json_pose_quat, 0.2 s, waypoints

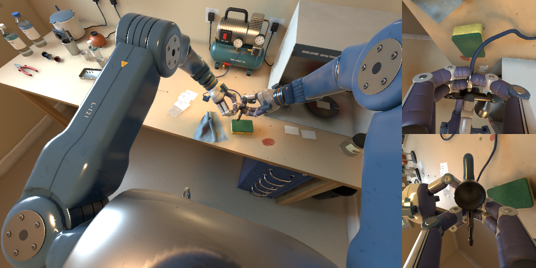R 610 1 142, 13 66 -74, -10 -73 -67, 1, tips 0 -8 144, 12 10 146, -12 10 145. L 607 27 107, -11 -75 -66, 99 -7 -9, 1, tips 0 11 130, 12 -5 131, -12 -9 132. Camera 143 22 676, 48 16 -86, 32 -95 -1
{"right": {"position": [0.610, 0.001, 0.142], "rotation": [0.359, -0.929, 0.072, -0.044], "gripper": 0.001, "thumb": [0.000, -0.008, 0.144], "index": [0.012, 0.010, 0.146], "middle": [-0.012, 0.010, 0.145]}, "left": {"position": [0.607, 0.027, 0.107], "rotation": [0.252, 0.653, 0.634, -0.328], "gripper": 0.001, "thumb": [0.000, 0.011, 0.130], "index": [0.012, -0.005, 0.131], "middle": [-0.012, -0.009, 0.132]}}

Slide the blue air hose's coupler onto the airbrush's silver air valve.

{"right": {"position": [0.610, 0.001, 0.141], "gripper": 0.000, "thumb": [0.000, 0.024, 0.123], "index": [0.012, -0.017, 0.131], "middle": [-0.012, -0.016, 0.131]}, "left": {"position": [0.609, 0.028, 0.107], "rotation": [0.253, 0.668, 0.623, -0.319], "gripper": 0.000, "thumb": [0.000, -0.011, 0.113], "index": [0.012, 0.012, 0.118], "middle": [-0.012, 0.011, 0.119]}}
